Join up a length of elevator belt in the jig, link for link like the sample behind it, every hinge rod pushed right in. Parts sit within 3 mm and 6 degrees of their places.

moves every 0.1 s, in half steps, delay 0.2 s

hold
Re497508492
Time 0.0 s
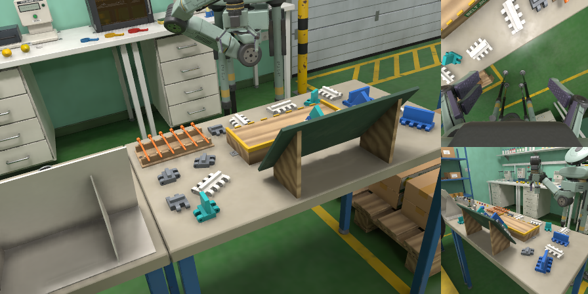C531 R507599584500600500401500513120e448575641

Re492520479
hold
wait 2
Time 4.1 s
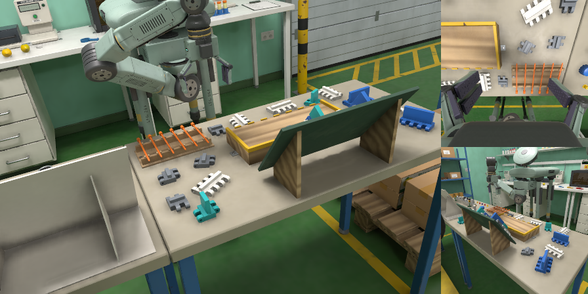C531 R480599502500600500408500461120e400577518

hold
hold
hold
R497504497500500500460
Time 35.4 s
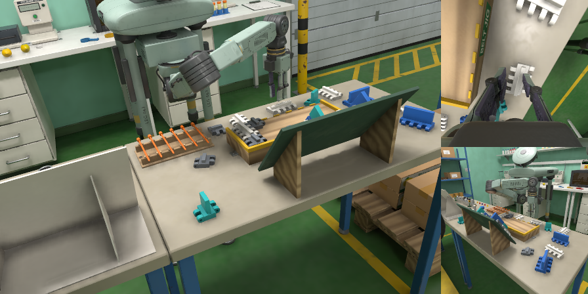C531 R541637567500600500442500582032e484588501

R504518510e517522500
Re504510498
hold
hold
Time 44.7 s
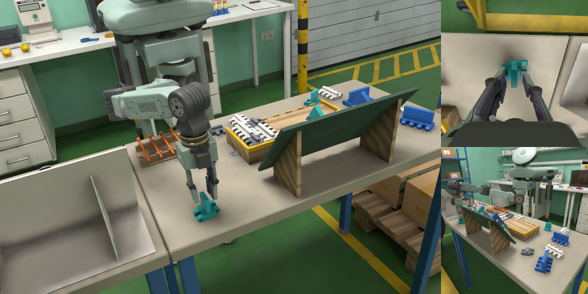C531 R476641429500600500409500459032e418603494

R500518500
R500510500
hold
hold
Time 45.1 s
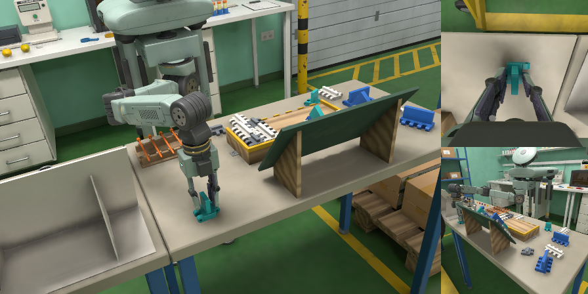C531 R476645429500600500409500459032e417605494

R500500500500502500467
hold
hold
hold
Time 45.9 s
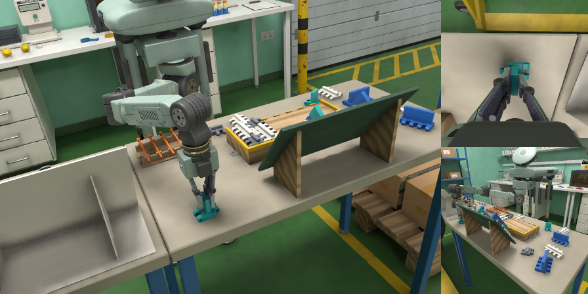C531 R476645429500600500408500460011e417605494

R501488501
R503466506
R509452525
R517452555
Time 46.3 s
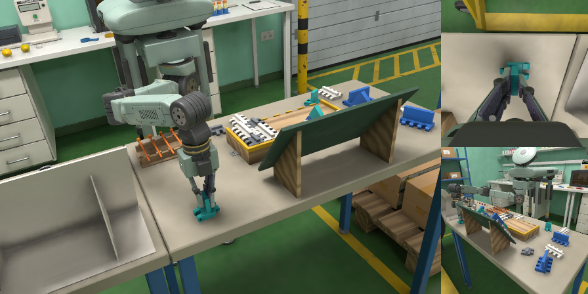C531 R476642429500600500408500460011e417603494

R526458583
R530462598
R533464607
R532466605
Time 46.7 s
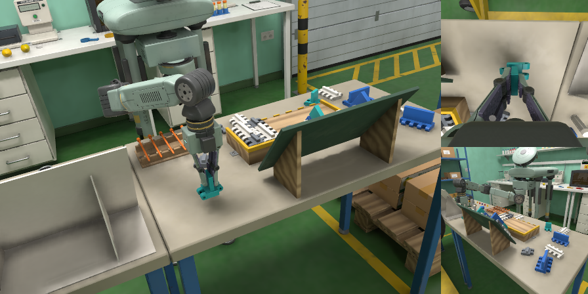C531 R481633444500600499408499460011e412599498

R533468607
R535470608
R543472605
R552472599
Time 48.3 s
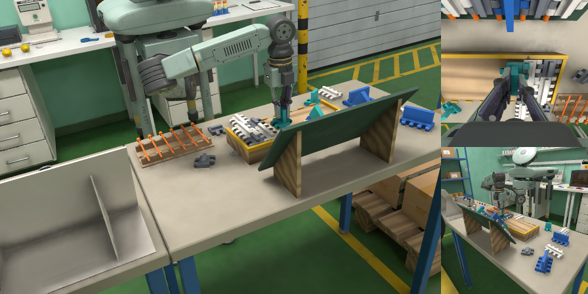C531 R536626502499600500408499460011e449586494

hold
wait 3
R499502499500502500500
R499506499
R499510501
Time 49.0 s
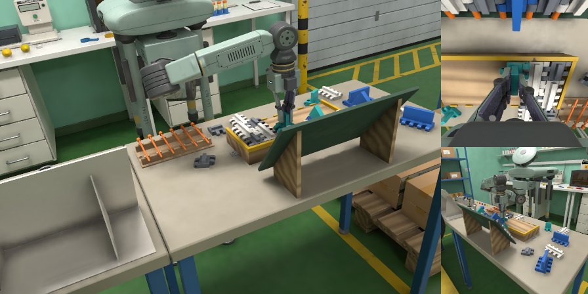C531 R537629502500600500408500460011e449587494

R500512503
R500512500
R500512500
R499512499
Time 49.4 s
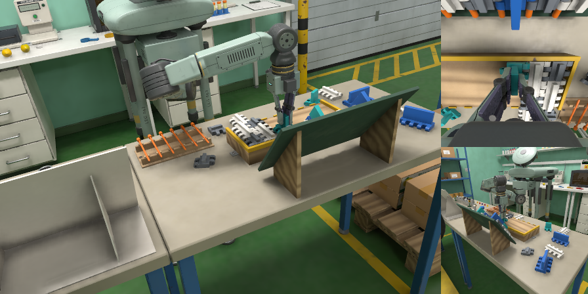C531 R536631503500600500408500461011e449588493

R499510499
R499510499
R500508500
hold
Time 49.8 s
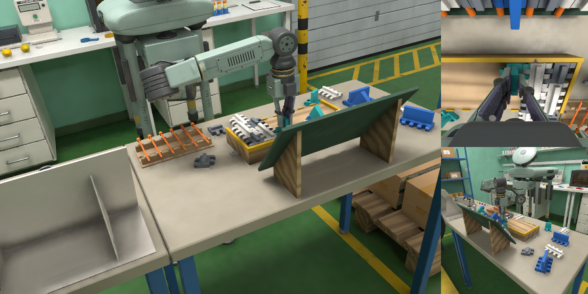C531 R536633502500600500408500461011e448589493

hold
R500500500500500500521
hold
hold
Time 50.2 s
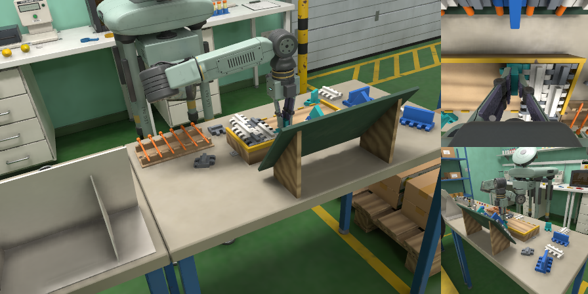C531 R536634502500600500408500461011e448590493

hold
hold
hold
R500498500
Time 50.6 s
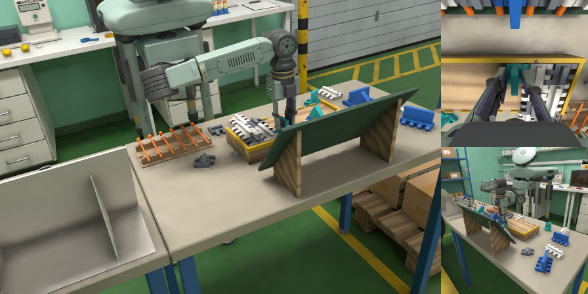C531 R536634502500600500408500461032e448590493

R500480500
R500458500
R500444500
R500446500
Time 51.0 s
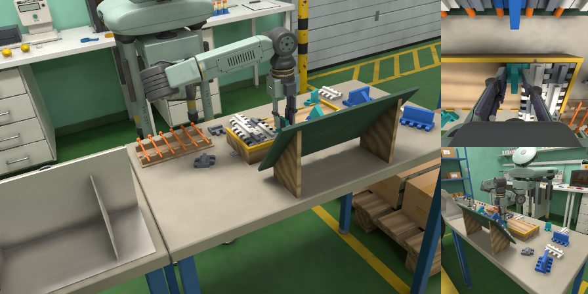C531 R536630502500600500408500461032e448588493

R500464500
R500488500
hold
hold
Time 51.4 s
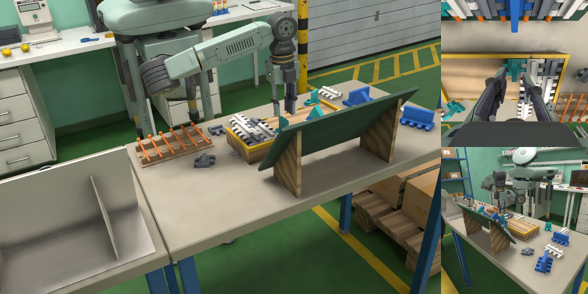C531 R536622502500600500408500461032e449585495

hold
B500503500
B499507500
B498513500
B497518500
B497524500
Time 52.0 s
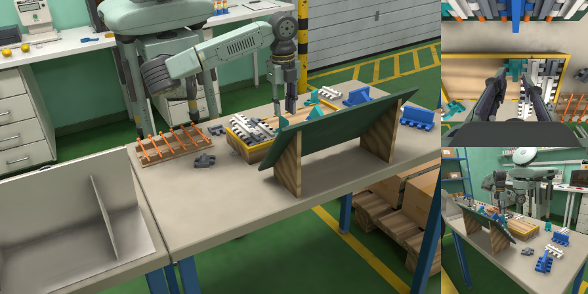C531 R538622503500600500408500461032e452585496

B497528500
B496532500
B495536500
B494540501
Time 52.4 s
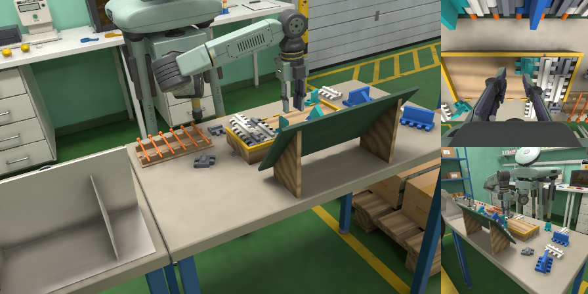C531 R546622508500600500408500461032e461585502

B495542501
B495544500
B494545500
B494546500
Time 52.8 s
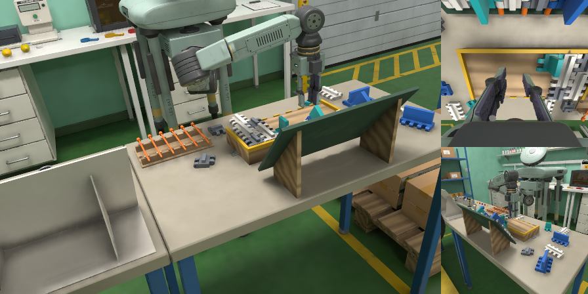C531 R561622517500600500408500460032e476585510

B494545500
B494544500
B494542501
B495540501
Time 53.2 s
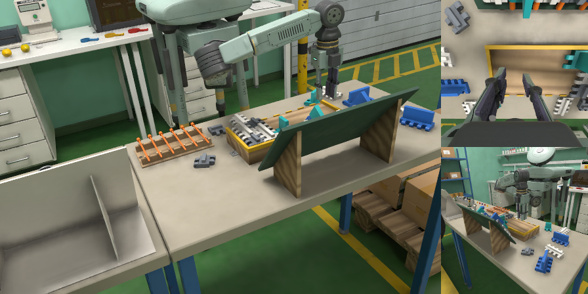C531 R577622526500600500408500461032e492585520

B495538500
B496534500
B496531500
B497526500
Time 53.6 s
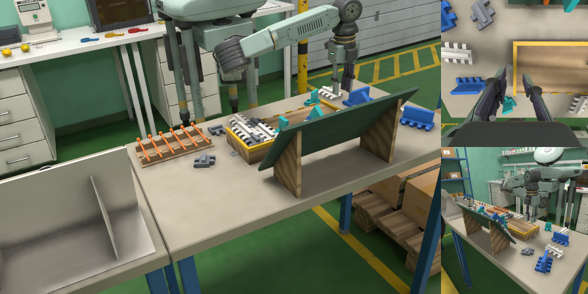C531 R592622535500600500408500460032e506585528

B497522500
B498516500
B498510500
B499505500
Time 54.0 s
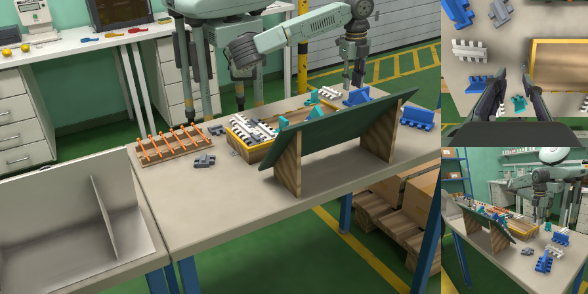C531 R601622540500600500408500460032e514585533

hold
hold
R522502488500496500500
R548502476500490500500
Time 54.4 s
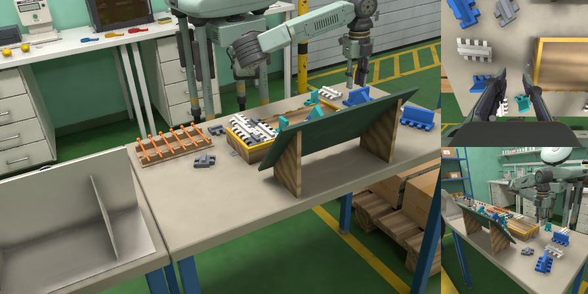C531 R602622541500600500408500460032e515585534

R573506465500484500500
R588508457500478500500
R594512454500476500500
R595516453499476499500
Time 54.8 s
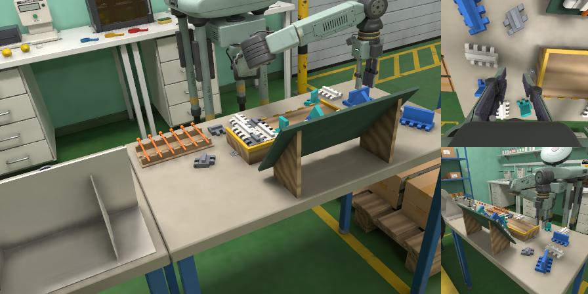C531 R613623536500600500412500453032e529587534

R595518453499476499500
R595520453499474499500
R591526454497476497500
R583528457497480497500
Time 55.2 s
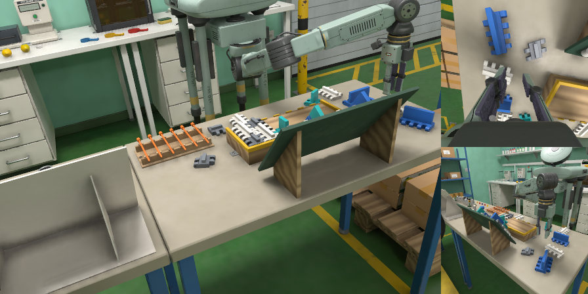C531 R633626527499600501421500439032e550591539

R560532469497486497500
R535534484
R514524491
hold
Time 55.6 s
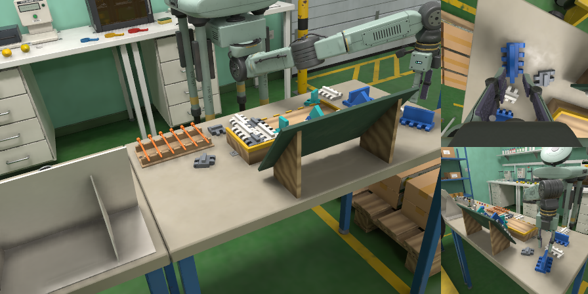C531 R647632520500600501429500429032e565596545

hold
hold
R500514500
R501530501500502500500
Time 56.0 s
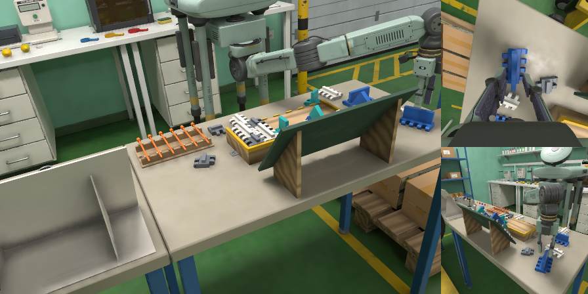C531 R648634519500600500430500429032e565597545

R501540501
R501538501500504500500
R500532500
R500526500
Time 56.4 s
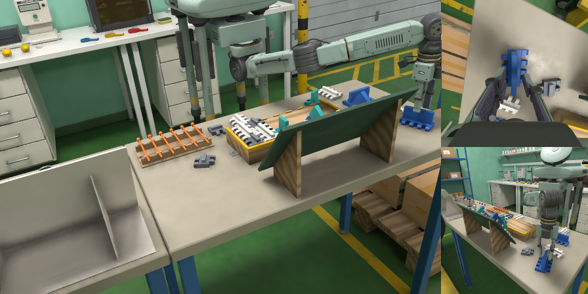C531 R648640519500600500429500430032e563600543

R500516500
R500508500
hold
R500502500500500500468
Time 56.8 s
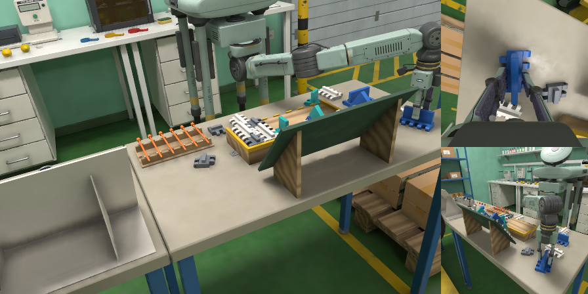C531 R648645519500600500428500431032e563601542

hold
R500500500
hold
hold
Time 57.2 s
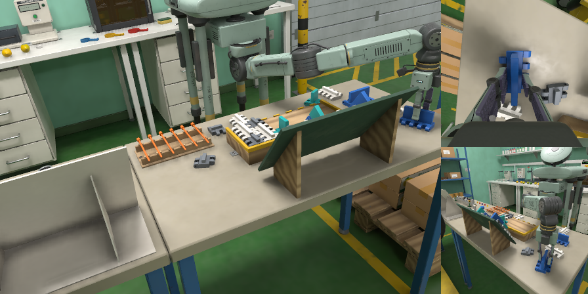C531 R648645519500600500428500431022e563602542

hold
hold
hold
R500496500
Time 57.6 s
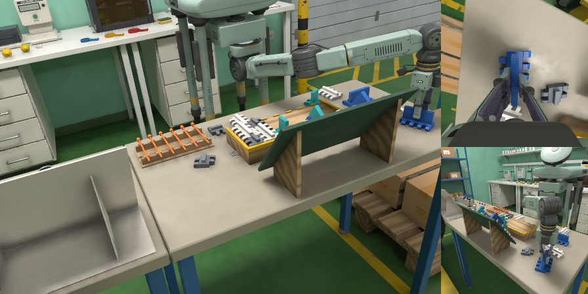C531 R648645519500600500428500431012e563602542

R497478500
R489458503
R461448509500502500500
R431452514500506500500
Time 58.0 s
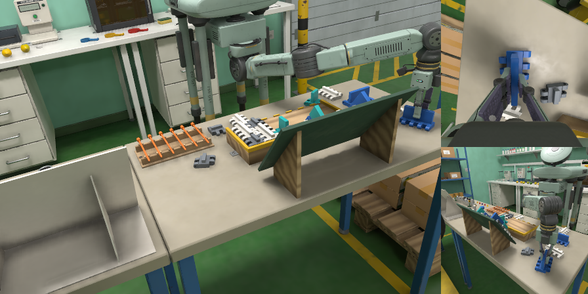C531 R648642519500600500428500431011e562600542

R407456519501508501500
R396458522501510501500
R394462523501510501500
R392464523501510501500
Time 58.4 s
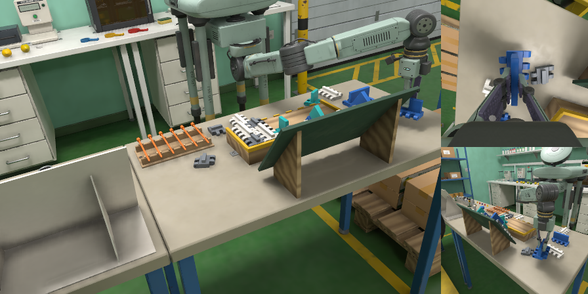C531 R634633522501600499425500434011e544594535

R392464523503510503500
R393466519503510503500
R389470512501510501500
R388476504501510501500
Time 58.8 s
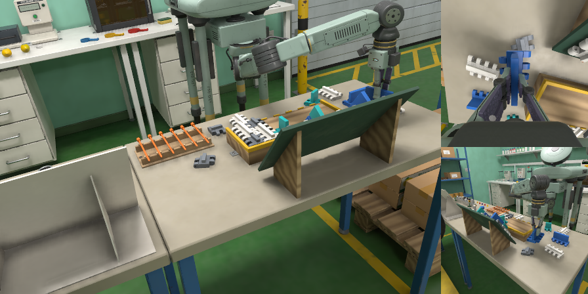C531 R612625527500600499421500439011e522589532

R384480497501510501500e393492511
R385480492503510503500e396494516
R385482490501510501500e397500521
R385482490501510501500e399506525
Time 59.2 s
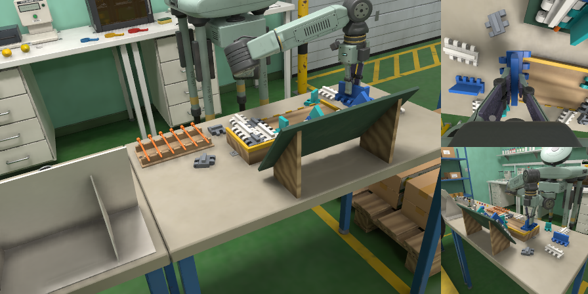C531 R589621527500600499417500445011e500588534

R387486491501510501500e403510529
R387486491501510501500e405508536
R385488490501510501500e401490554
R384488488501510501500e404488563
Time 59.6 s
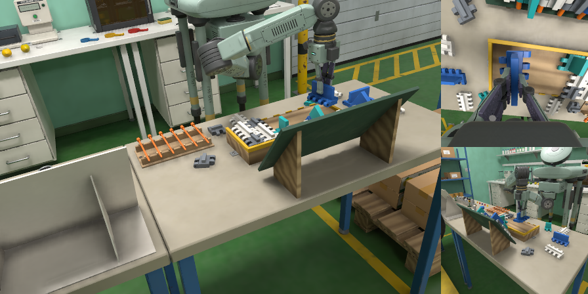C531 R566617525500600499413500451011e480589539

R387492491501510501500e415502557
R391502490501510501500e418504563
R406528491501508501500e426504562
R423552490501506501500e436520549
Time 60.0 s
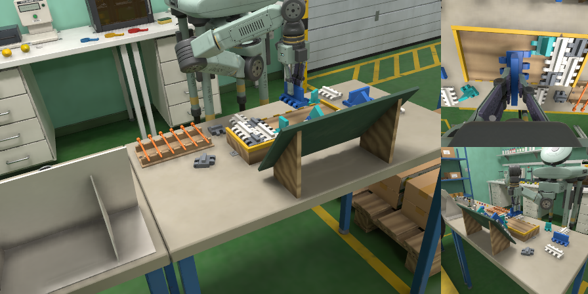C531 R542616523501600500410500457011e461589552

R456562488e459532522
R483556486
R498534490
hold
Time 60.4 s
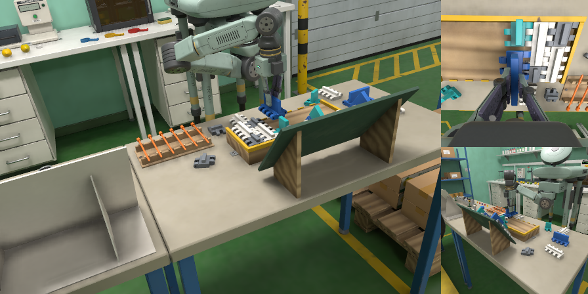C531 R529626520500600501408500460011e452594558

hold
hold
hold
R500500500499502499500
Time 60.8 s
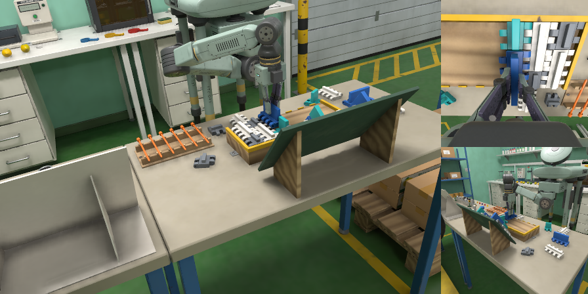C531 R529629520500600500408500460011e452595557

R500502500
R500506500
R500510500
R500510500
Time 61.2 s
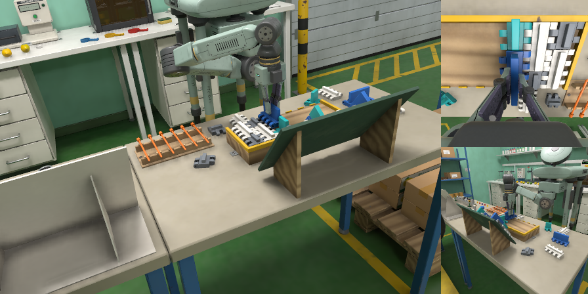C531 R529629520500600500408500461011e451595558

R500510500
R500510500
R499512499
R499512499
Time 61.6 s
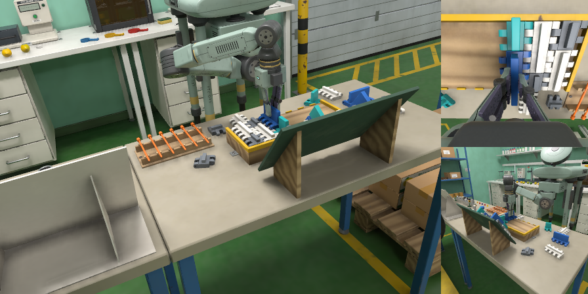C531 R529632520500600500408500461011e451596558

R497510500
hold
R500502500
hold
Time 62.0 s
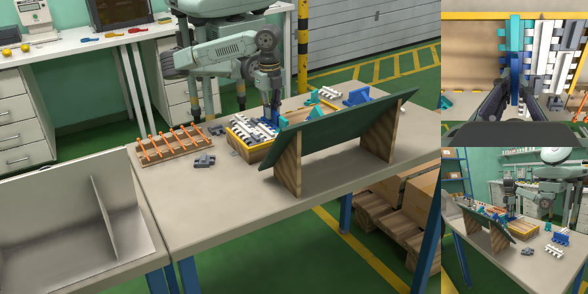C531 R529634520500600500408500461011e450597558

hold
R500500500500500500521
hold
hold
hold
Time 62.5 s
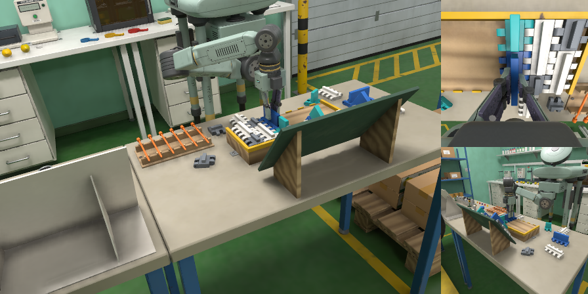C531 R529634519500600500408500461015e451597557

hold
hold
R500494500
R497470500
